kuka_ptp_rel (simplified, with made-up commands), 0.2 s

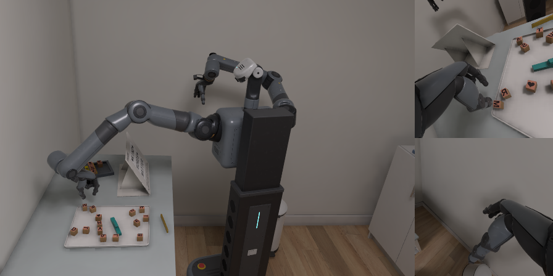R joints 103 38 -62 93 -107 95 -106, 498 85 331, 0 0 -100, 100 0 0, 96, tips 17 -13 122, 29 106 123, 6 107 125, -18 107 121. L joints -18 114 -95 64 34 91 8, 60 705 76, 2 0 -100, -57 82 -1, 16, tips 16 -24 123, 26 -69 125, 6 -44 74, -13 -40 66. Torso joints 626. Base. Camera -1256 694 959, 85 -32 -42, -32 -94 8

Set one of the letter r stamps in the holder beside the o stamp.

R: PTP_REL {A1 -0.10, A2 0.15, A3 0.02, A4 0.08, A5 0.01, A6 -0.07, A7 -0.05}
L: PTP_REL {A1 -0.90, A2 -1.81, A3 -0.98, A4 -1.89, A5 0.64, A6 0.60, A7 -0.71}
L: GRIP(16.5)
